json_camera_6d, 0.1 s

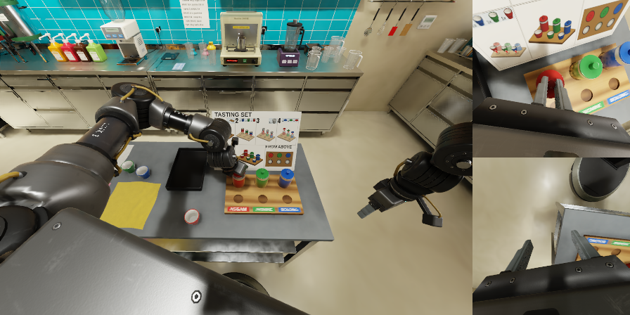R 440 168 532, 0 66 75, -94 25 -22, 76. L 10 53 720, 27 27 93, 85 40 -36, 15. Base. Head 20 49. Camera 704, 0 -66 -75
{"right": {"position": [0.440, 0.168, 0.532], "rotation": [0.332, 0.712, -0.619, -0.943, 0.248, -0.220], "gripper": 0.076}, "left": {"position": [0.010, 0.053, 0.720], "rotation": [0.463, -0.878, 0.119, 0.845, 0.397, -0.357], "gripper": 0.015}, "base": [0.000, 0.000, 0.000], "head": [0.349, 0.851]}

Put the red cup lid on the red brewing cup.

{"right": {"position": [0.440, 0.168, 0.532], "rotation": [0.332, 0.712, -0.619, -0.943, 0.249, -0.220], "gripper": 0.076}, "left": {"position": [0.010, 0.055, 0.725], "rotation": [0.463, -0.878, 0.119, 0.845, 0.397, -0.357], "gripper": 0.012}, "base": [0.000, 0.000, 0.000], "head": [0.349, 0.851]}
